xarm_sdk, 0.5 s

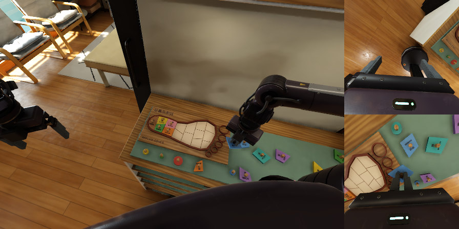R 319 -351 94, 0 0 -100, -85 -53 0, 10. L 435 287 255, 0 0 -100, 0 -100 0, 110. Base. Camera 125 -22 679, 56 -17 -81, -29 -96 0
right.set_servo_cartesian([318.7, -350.5, 94.4, 179.9, -0.1, -58.1])
right.set_gripper_position(81)
left.set_servo_cartesian([435.4, 287.1, 255.4, -179.9, 0.1, 0.0])
left.set_gripper_position(850)
base.move(0.0, 0.0, 0.0)

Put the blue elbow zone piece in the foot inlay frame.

right.set_servo_cartesian([386.1, -246.1, 93.4, 180.1, 0.2, -71.9])
right.set_gripper_position(0)
left.set_servo_cartesian([435.4, 287.8, 255.3, -180.0, 0.0, 0.0])
base.move(0.0, -0.1, 0.0)
